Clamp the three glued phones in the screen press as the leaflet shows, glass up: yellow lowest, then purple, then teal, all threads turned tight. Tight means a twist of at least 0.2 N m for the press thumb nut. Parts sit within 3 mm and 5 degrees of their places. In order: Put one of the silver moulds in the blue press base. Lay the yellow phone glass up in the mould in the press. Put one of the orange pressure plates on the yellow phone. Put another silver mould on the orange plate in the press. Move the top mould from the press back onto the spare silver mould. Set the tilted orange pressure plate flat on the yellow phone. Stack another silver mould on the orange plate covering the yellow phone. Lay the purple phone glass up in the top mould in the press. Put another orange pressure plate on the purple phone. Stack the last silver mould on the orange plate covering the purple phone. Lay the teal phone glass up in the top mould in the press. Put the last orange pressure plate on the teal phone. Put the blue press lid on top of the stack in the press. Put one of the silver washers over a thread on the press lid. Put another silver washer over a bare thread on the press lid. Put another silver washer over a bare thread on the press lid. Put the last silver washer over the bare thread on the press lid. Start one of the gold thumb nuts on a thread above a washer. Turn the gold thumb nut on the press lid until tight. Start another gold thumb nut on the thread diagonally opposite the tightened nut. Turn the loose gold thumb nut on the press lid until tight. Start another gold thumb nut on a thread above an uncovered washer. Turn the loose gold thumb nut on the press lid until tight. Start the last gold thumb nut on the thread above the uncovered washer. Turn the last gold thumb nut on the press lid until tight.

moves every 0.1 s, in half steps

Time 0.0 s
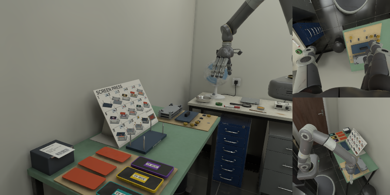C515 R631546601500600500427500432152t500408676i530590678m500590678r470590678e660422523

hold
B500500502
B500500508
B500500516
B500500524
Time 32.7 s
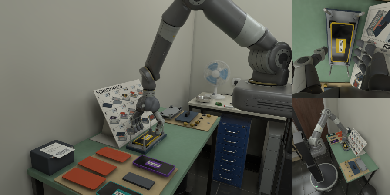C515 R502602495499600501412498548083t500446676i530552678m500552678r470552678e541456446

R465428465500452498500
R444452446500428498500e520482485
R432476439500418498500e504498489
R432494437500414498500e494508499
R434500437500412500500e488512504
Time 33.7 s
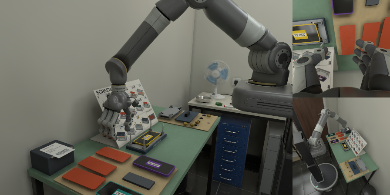C515 R468595464500600500441500419083t500446676i530552678m500552678r470552678e539459444

R469552468498480502500
R488544488
R498524498
hold
R500500500500500500500
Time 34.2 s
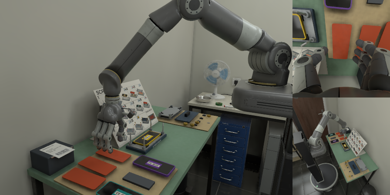C515 R464604459499600499449499414083t500446676i530552678m500552678r470552678e535467444

hold
hold
hold
hold
R502516502t500505500i500495500m500495500r500495500
R502532502
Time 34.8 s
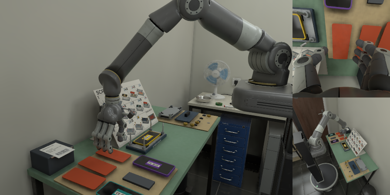C515 R464605459499600499449499414082t500447676i530551678m500551678r470551678e534468444

R500538500t500505500i500495500m500495500r500495500
R500532500i500499500m500498500r500499500
R502526500t500508499i500496500m500496500r500496500
R500518500t500502500i500499500m500499500r500499500
R500516500
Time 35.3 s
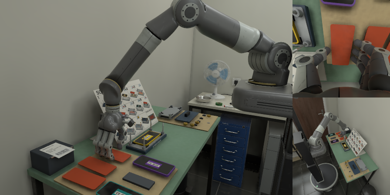C515 R464613459500600499449499414069t500454676i530546678m500546678r470546678e532473445

R500512500t500498500e497510494
R500508500
R500504498
R500504500
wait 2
Rt500505500i500495500m500495500r500495500
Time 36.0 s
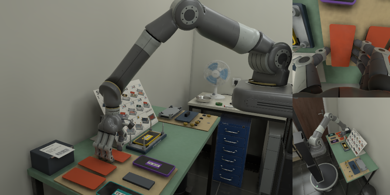C515 R464615459499600499449499414070t500452675i530546678m500546678r470546678e531475444

hold
hold
Rt500505500i500495500m500495500r500495500
Rt500500501i500495500m500495500r500495500
Rt500501500i500499500m500499500r500499500
R502504500t500504500
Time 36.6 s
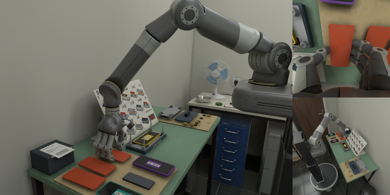C515 R464615459499600499449499414065t500453676i530541678m500541678r470540678e531475444

hold
Rt500505500i500499500m500499500r500499500
hold
R502502500
R502500500
R500496500
R500492500
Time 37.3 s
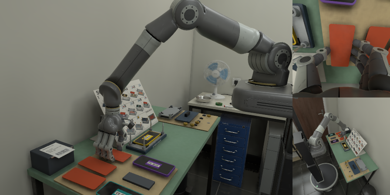C515 R464615459500600499449499414064t500454676i530542678m500542678r470542678e531475444

R500484500
R500476500
R500468500
R500462500
R505450505
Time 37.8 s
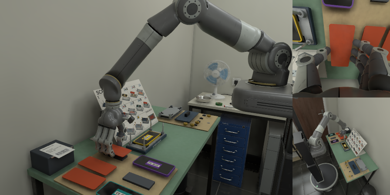C515 R464608459499600499449499414064t500454676i530542678m500542678r470542678e534469444

R512436512500502500500
R526436526500518500500
R545450544500542498500e532450495
R554468551500560498500
R552482549500566500500
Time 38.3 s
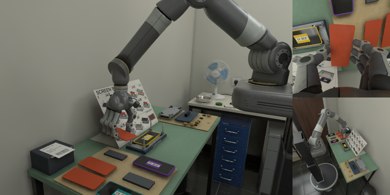C515 R473593468499600499427499432064t500454676i530542678m500542678r470542678e541456444

R549492547500568500500
R547496544500568498500
R545498542500566498500e508494489
R545500542500566498500e506496487
R547500544500566498500e505496491
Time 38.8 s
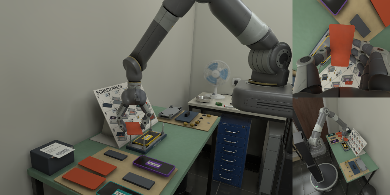C515 R486592480499600500400498492064t500454676i530542678m500542678r470542678e545452443

R547500546500566500500e505496493
R552502549502564500500
R556504552502560498500
R549512547500546498500
R533520534500524500500
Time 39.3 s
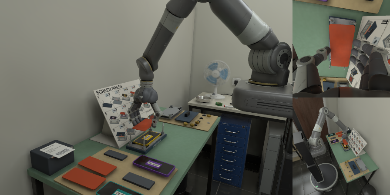C515 R500594494499600501412499547064t500454676i530542678m500542678r470542678e545452443

R519520517500508500500
hold
hold
hold
hold
R500500502
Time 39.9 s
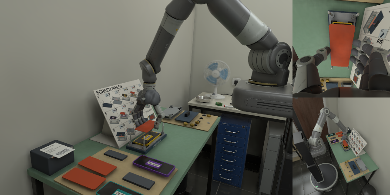C515 R503596496499600501414499551064t500454676i530542678m500542678r470542678e544452445

R500500502500502500500
hold
hold
R498526500
R498550500
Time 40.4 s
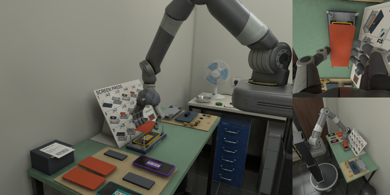C515 R503598496499600501414499551064t500454676i530542678m500542678r470542678e543454446

R498558502500498498500
R500550502e473538510
R500534500
R500518498
R500510500
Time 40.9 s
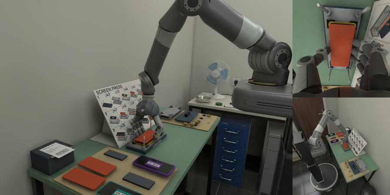C515 R502610496500600500414500551064t500454676i530542678m500542678r470542678e537462448

hold
R500502500
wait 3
Rt500501500i500499500m500499500r500499500
Rt500499500i500501500m500501500r500501500
Rt500498500i500502500m500502500r500502500
Rt500496500i500504500m500504500r500504500
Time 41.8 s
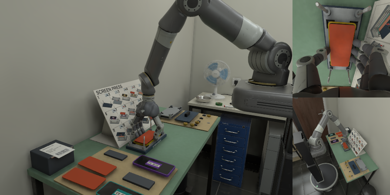C515 R502611496500600500414500551066t500453676i530543678m500543678r470543678e537462448

Rt500495500i500505500m500505500r500505500
Rt500487500i500512500m500513500r500513500
Rt500482500i500519500m500519500r500519500
Rt500485500
Ri500509500
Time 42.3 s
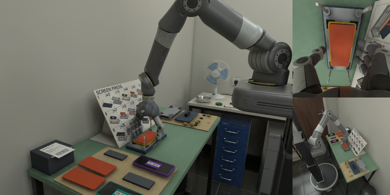C515 R502611496500600500414500551101t500437676i530561678m500561678r470561679e537462448

hold
Rm500501500
hold
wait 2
R502498500
R502494500
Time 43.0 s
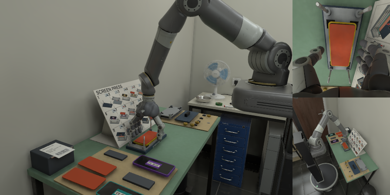C515 R502611496500600500414500551107t500434676i530563678m500564678r470564678e537462448

R500474502
R501450504500502500500
R506428511500510500500
R512418525500522500500
R522434553498540498500e520474499
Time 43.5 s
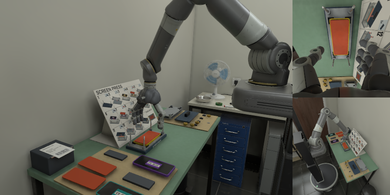C515 R504594500499600500421499561107t500434676i530563678m500564678r470564678e544453446

R532458580498558498500e500498514
R536482594500572500500e485514524
R539496599500580500500e474526530
R538500595500584500500
R538500593502588500500
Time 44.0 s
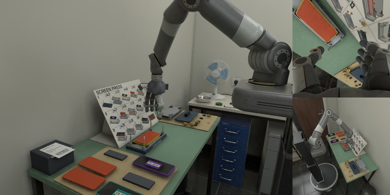C515 R514590526500600500484500599107t500434676i530563678m500564678r470564678e540457453

R537500590502588500500
R535500586502588500500
R533502584502588500500e470554533
R533500584502588500500e471558537
R534500582502588500500e476554544
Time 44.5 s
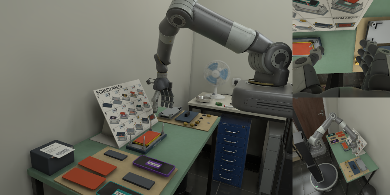C515 R524590550501600501565499576107t500434676i530563678m500564678r470564678e532470463

R535500584502588500500e481552551
R535500588500586500500e484556559
R535500590500586500500
R536502594502586500500
R538502595502584500500
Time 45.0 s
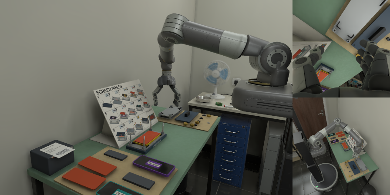C515 R534590575502600500600498501107t500434676i530563678m500564678r470564678e528486481

R540506597502578500500
R540512597502570500500
R538520592500554500500e522558582
R532530580500536502500
R522538555502520502500
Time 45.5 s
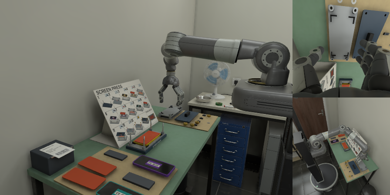C515 R544596600503600497587496450107t500434676i530563678m500564678r470564678e534501504

R510538527
R501522508
hold
hold
hold
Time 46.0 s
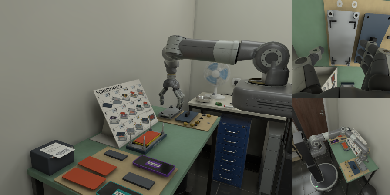C515 R545600602502600498586497449107t500434676i530563678m500564678r470564678e535505508

hold
hold
hold
R500516500i500501500m500501500r500501500
R500534500
R500540500500498500500
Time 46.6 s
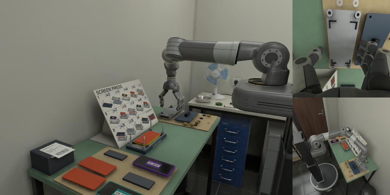C515 R545605602502600498586497450108t500434676i530564678m500564678r470564678e535507508

R500534500
R502526500
R500518500
R500516500
R502514500
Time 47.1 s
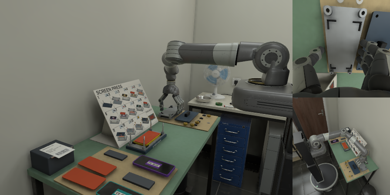C515 R545611602502600498587497450108t500434676i530564678m500564678r470564678e536511509

R502510500
R500504500
hold
hold
R500500500
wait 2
Rt500508500i500493500m500492500r500492500
Rt500512500i500489500m500489500r500489500
Ri500489500m500489500r500489500
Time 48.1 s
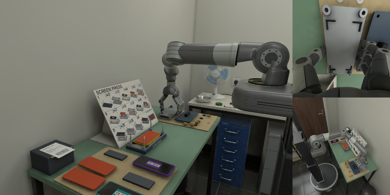C515 R545612602502600499587497450101t500437676i530561678m500561678r470561678e536512509

Rt500503500i500504500m500503500r500503500
Ri500499500m500499500r500499500
Rt500510500i500495500m500494500r500494500
Rt500515500i500490500m500489500r500489500
Rm500491500
Rt500518498i500489499m500488499r500488499
R500498500
R500496500t500518499
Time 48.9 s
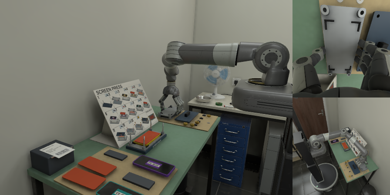C515 R545612602502600499587498450093t500440676i530556678m500556678r470556678e536512509

R500492500m500490500r500490500
R500486500
R500482500
R500472500
R500458500e497482494
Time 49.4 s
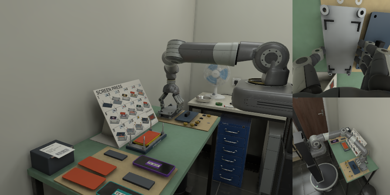C515 R545608602502600499587497450093t500440676i530556678m500556678r470556678e535509509

R501444490500498500500
R498436470500494500500
R494440444500478500500
R492458414500456498500
R489476398498440498500
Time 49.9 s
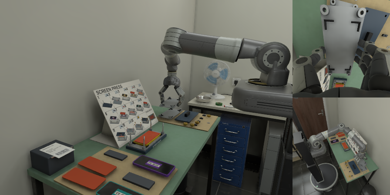C515 R544594590502600500594498467093t500440676i530556678m500556678r470556678e531495496

R489490397498432498500e481448412
R490496402500426498500e488452415
R488500407500424498500
R489498413498426498500
R488498417498426498500
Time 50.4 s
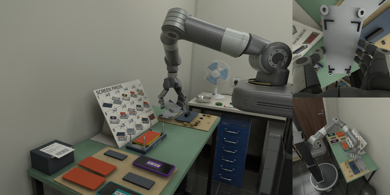C515 R541592564502600502593497536093t500440676i530556678m500556678r470556678e529480474

R482498422498426498500
R479500424498428498500
R477500427500428498500e519454451
R475498429500426500500e520460455
R471498429498426500500
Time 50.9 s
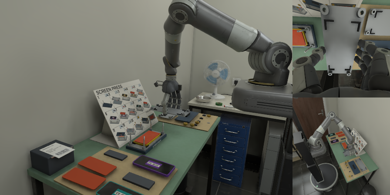C515 R535593543501600503545496589093t500440676i530556678m500556678r470556678e534466460

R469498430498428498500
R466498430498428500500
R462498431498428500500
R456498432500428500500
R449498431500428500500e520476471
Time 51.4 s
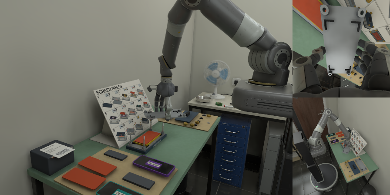C515 R524593523499600503476497597093t500440676i530556678m500556678r470556678e541455452

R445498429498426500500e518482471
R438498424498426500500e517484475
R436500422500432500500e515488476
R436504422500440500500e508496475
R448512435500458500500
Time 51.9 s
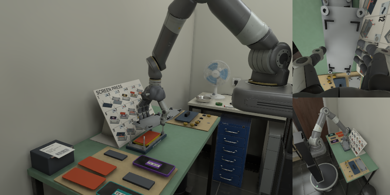C515 R507593502498600502420497560081t500447676i530552678m500551678r470551678e545451444

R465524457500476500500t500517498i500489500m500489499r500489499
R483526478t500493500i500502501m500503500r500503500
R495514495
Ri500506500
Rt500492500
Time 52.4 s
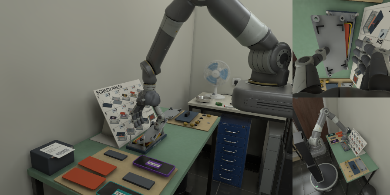C515 R502597496498600502414497551076t500450676i530549678m500550678r470549678e543454442

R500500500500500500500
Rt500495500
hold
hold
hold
